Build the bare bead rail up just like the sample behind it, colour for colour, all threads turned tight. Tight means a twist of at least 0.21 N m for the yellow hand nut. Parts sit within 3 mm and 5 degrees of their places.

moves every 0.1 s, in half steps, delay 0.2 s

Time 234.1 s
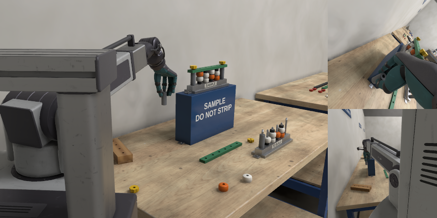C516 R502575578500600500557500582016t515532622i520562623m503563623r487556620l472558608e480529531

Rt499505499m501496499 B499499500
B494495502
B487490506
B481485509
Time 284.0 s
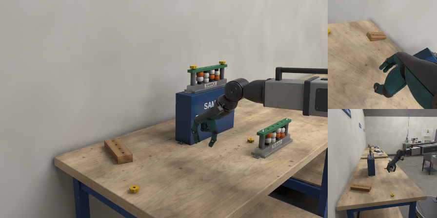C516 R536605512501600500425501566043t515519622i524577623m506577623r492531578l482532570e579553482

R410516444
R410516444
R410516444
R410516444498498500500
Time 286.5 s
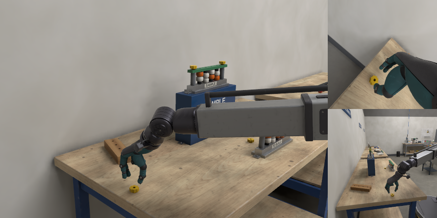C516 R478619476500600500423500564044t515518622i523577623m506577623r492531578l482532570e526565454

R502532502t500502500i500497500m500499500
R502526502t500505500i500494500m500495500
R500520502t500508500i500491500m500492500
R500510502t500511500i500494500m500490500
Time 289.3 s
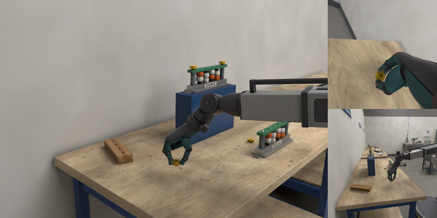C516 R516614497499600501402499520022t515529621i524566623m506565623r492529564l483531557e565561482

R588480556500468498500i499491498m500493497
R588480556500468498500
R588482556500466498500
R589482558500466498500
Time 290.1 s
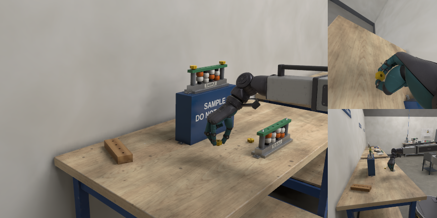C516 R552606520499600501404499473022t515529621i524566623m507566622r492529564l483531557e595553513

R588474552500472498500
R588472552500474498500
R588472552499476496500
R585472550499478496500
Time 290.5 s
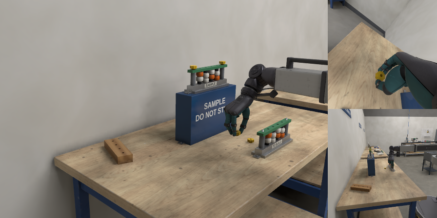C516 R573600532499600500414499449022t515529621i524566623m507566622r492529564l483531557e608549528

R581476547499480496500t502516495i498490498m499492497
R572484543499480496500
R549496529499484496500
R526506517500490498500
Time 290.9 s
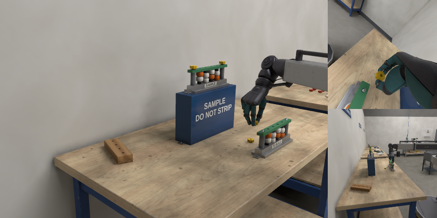C516 R590594542499600500423499437022t515529621i524566623m507566622r492529564l483531557e621544540

R510506508
R503502504500498498500
hold
R498500500500500498500
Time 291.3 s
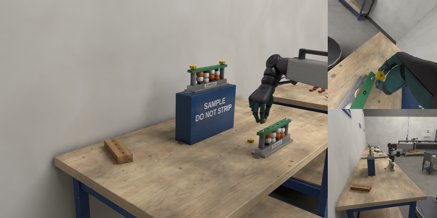C516 R599594547499600500429499429022t515529622i523566623m506565622r492529564l483531557e625544546

hold
R502502500t501515495i499491498m500493498
R507512496
R511522494
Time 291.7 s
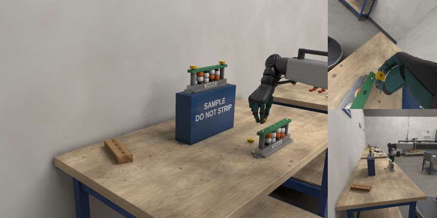C516 R599594547500600500430500429022t515529622i523566623m506565622r492529564l483531557e625544546

R509522496
R502520500
R494518501
R490516500t501514496
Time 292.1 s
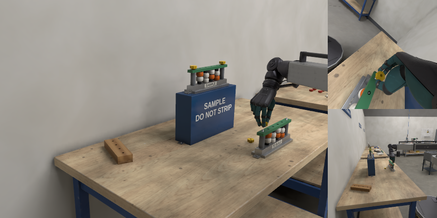C516 R601597546500600500430500429022t515529622i524566623m506566623r492529564l483531557e626547545

R496512499
R502508500
R502504502m500494498
hold
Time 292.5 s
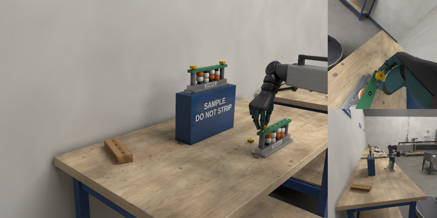C516 R600601546500600500430500429022t515528622i524566623m506565623r492529564l483531557e625550545

hold
R500502502502544500500
R500502502502588500500t501514495i499493498m500495498
R500502502500602502500t501513496
R500502502500604502500
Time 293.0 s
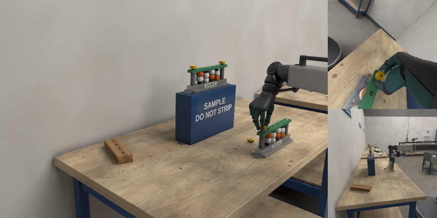C516 R600601546500600500426500432022t515528622i524565623m506565623r492529564l483531557e628550542

R500502502502604500500t502516495i499491498m500494498
R500502502502604500500t502519493i498490498m500492497
R502502502502606502500t502520493i498489498
R502502502502604502500
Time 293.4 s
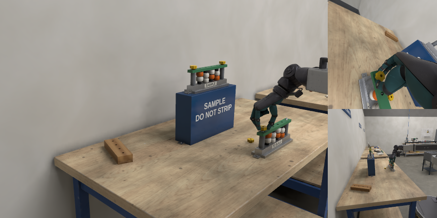C516 R600601546501600499401501512022t515528622i524566623m506565622r492529564l483531557e636550523

R501500504502604500500t502518493
R501500504502604500500t502517494
R500502502504604499500t501516495i499490498m500493498
R500500502502602500500t501516495
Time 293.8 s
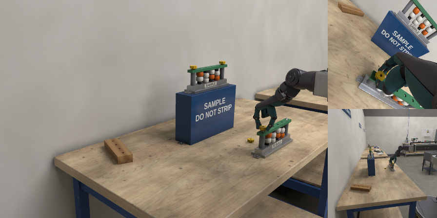C516 R601601546500600499439501579021t515529622i524566623m506565622r492529564l483531557e631550504

R501500504502602500500t501515495m500494498
R501502504502604500500i498491498
R501500504500604500500t501514495i498493498m499496498
R501500504500604498500t501514496
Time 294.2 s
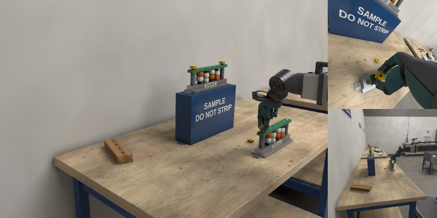C516 R601601546500600499503501600022t516528622i524565623m507565622r492529564l483531557e615550497

R503502504500604498500
R502500502498604500500t501513496i499495499m500497499
R502500502498604500500t501504499i500499500m500499500r500500499
R502502502498596498500t501500500i500501500m501500500r500500501
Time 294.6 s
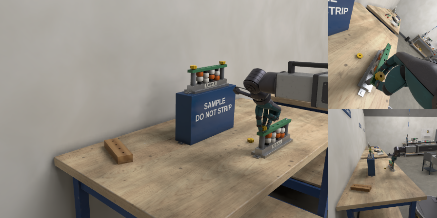C516 R601601546500600501579500561022t515527622i523564623m506564622r492529564l483531557e597550506

R503500504498560498500t501499500m500501500r499500500
Rt501500500i500501500m500501500r499500500
R500502502496504501500t501500500i500502500m500502500r500500499
Rt501499499i500504500m500503500
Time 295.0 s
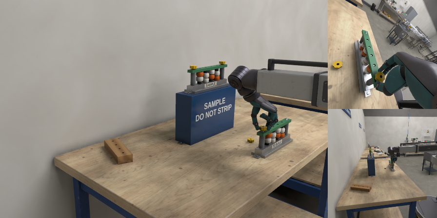C516 R601601546501600502600499501026t514524622i523565623m507565622r492529565l483531557e588550521

Rt501495499i500508500m500507500r500500503l500500503
Rm500507500r499501507l500500505
Rt500497500r499501506l500501510
R500502500t500500501l500500506
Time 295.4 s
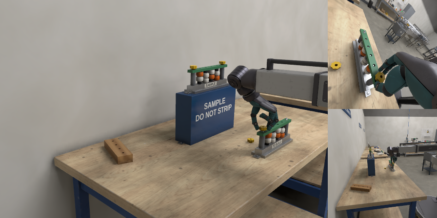C516 R601601546500600500600500499031t515523622i523569623m506568622r492529565l483531557e588550522

Rr500501503
Rr500501503l500500505
Rt500501500m500501501r500501503
Rr500501503
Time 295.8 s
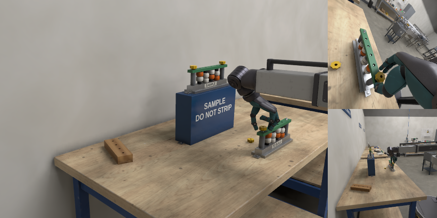C516 R601602546500600500600500499039t515520622i523574623m506573622r492530572l482531564e588551522

Rr500501503l500501502
R500500500500476500500l500501502
R498500500500434500500
R498498500500404500500l500501502
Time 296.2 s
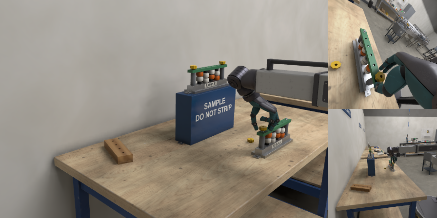C516 R601602546500600500600500499038t515521622i523574623m506574623r492531576l482531568e588550522

R498498500500394500500
R498498500500392500500
R498498500502394500500
R500498500502394502500
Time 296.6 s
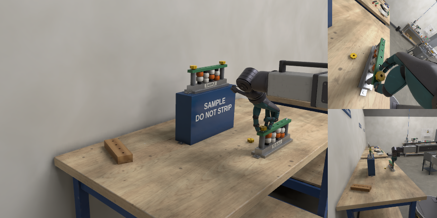C516 R600602545500600499581500559038t515521622i523574623m506574623r492532578l482532570e595550507

R500498500500394502500
R502498500500394502500
R502498502500394502500
R502498502500394502500
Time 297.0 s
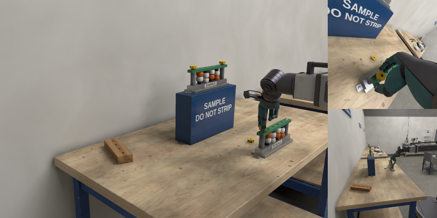C516 R600601545501600499514501599038t515521622i523574623m506574623r492532578l482532571e613550497

R503498504500394502500
R505500503500394502500
R503500504500394502500
R503500504498394502500
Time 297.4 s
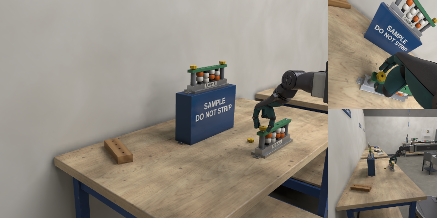C516 R600601545502600499439501579038t515521622i523574623m506574623r492532578l482532571e630549503

R503498504498394500500
R501498504498394500500t500504500i500498500m500496500
R501500504496392501500t500505500i500494500m500494500
R501500506496416501500t500505500i500491500m500494500
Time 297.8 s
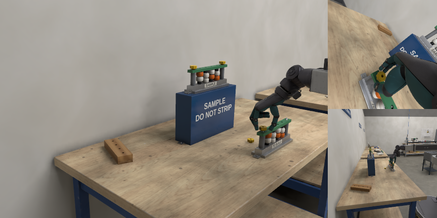C516 R600601545501600501401501511038t515521622i523574623m506574623r492532578l482532571e636549521

R501500504496460501500t500505500i500496500m500494500
Rt500505500i500496500m500495500
Ri500497500m500499500
Rt500505498m500496498
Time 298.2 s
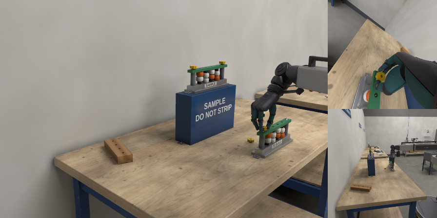C516 R600601545500600501411501455028t515526622i523567623m506569623r492532578l482532571e631550537

R500500502500524500500t501516494i499493498m499490496r500499496l501500497
R500500500500568500500t502520492i499491497m499487495l502499496
R500500500500598500500t501514495i499493498m500490496r500499496
R498500500502604500500t501516495i499492498m500488496r500499496l502499496
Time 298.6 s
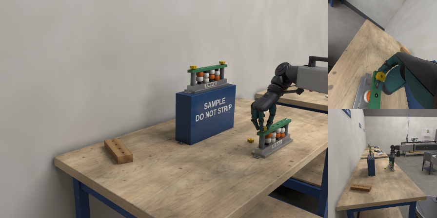C516 R600601545500600500408500460023t515529622i524565623m506567623r492532578l482532570e632550536

R498498500502606500500t502520493i498490498m500486495r500499496l501499496
R498498500502606502500t502523491i498488497m499484494r500499496
R498500500502606502500t502523491r500499496l501499496
R498498500502606500500t502522491i499489497m499485494r500499496l501500496
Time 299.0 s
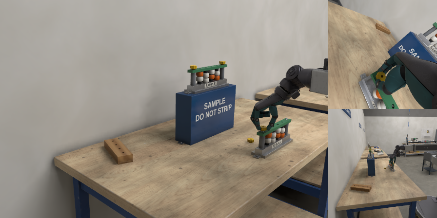C516 R600601545501600499406501535021t515530621i524564623m507567623r492530573l483531565e635550516

R498498500502606500500t502520493m499486495r500499496
R498498502502606500500t502518493i498490498r500499496
R498498502502604500500t502517494i498491498m500486495r500499496l500501498
R498498502502606498500t501516494i498492498m500487495r500500496
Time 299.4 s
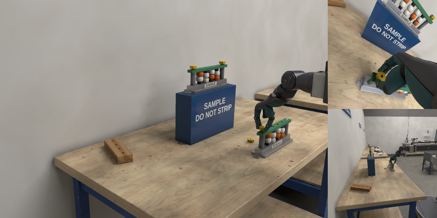C516 R600601545500600499452501587020t515530621i524564623m506567623r492529569l484530560e626550499

R498498502502606498500t501515495m500489496l500501498
R500498502502608498500t500513495i499492498r500500497
R500498502500608498500t500513496i499493498
R501498504500608498500
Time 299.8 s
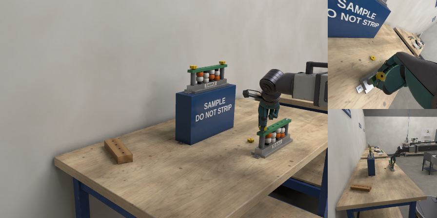C516 R600601546499600499529501596021t516530621i524564623m506567623r492529566l483531557e608550498

R501498504500606498500t500506498i499496499m500494498r500500499
R500498502498606500500t500501500i500501500m500501500r500500501
R500498500498580500500t501500500
R500498500498540498500i500501500m500501500
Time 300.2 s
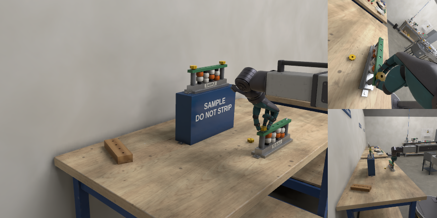C516 R600601546500600501593500535021t516529622i524564623m506567623r492528564l483531556e591550513

Rt501499500i500501500
Rm500501500
R500500502t500495499i499505500m500504499l500500501
Rt499493500i499508500m500506499r499501505l500499505
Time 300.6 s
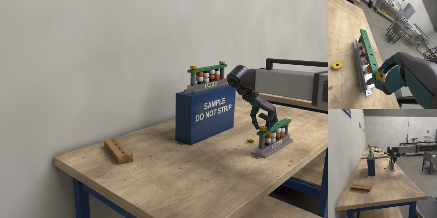C516 R600601546500600501600500499025t516528622i524567623m506569624r492528565l483531556e587550522

Rt499494500i499508500m500504500r499501506l499500509
Ri500504500l500500506
R500500500500472500500r500501503l500501508
R498500500500430500500i501499500r500501503l500501506
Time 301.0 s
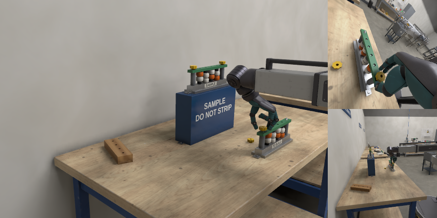C516 R600601546500600500600500499037t516522622i523574623m506574623r492529569l483531561e587550522

R500500498500402500500r500501503l500501506
R500500500500394500500r500501503l500501502
R500500500500394500500r500501503l500501502
R500498500500394500500l500501502
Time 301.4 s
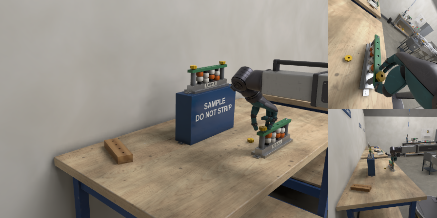C516 R600601546500600500591500542039t515521622i524574623m506575623r492530575l482531568e592550511

R502498498502394500500
R502500498502392502500
R502500500500394502500
R502498502500396502500
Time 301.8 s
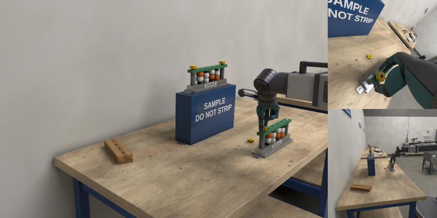C516 R599601546501600499542501591039t515521622i524574623m506575623r492531578l482532570e608550498

R504498501500396502500
R505498503500394502500
R503498504500394502500
R503500504500394502500
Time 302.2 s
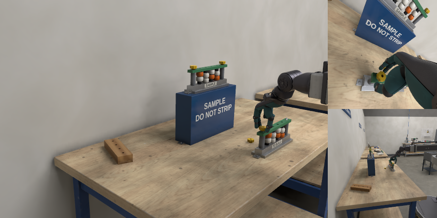C516 R600601545501600499455502589039t515521622i524574623m506575623r492532578l482532570e626550500

R501500504498394502500
R501500504498394502500m500498499
R503498504498394500500t500504500i500497500m500495499
R501498504498394500500t500507500i500493500m500494500
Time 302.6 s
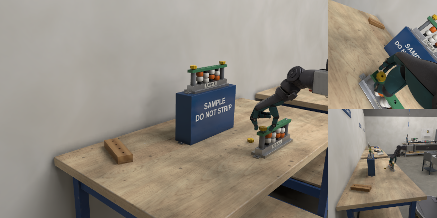C516 R600601545501600500405501530038t515521622i524574623m506575623r492532578l482532570e635550516

R501500506496422501500t499510500i500490500
R501500504496466501500t499504500i500496500m500496500
R500500502498492500500t500498500i500496500m500495500
Rt500508497i499497499m500495498r500499499l501500500
